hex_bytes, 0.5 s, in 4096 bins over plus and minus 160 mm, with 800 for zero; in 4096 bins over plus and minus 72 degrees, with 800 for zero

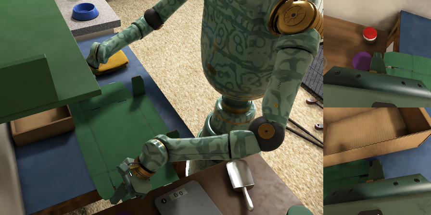R -376 864 1024, -63 72 -29, -42 0 91, 0. L -145 858 525, -64 71 -30, -43 0 90, 0. Base. Camera 879, -1 68 73, 100 1 0

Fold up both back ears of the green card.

7E5801822800800800FED7E1806826800800800FFF800800800
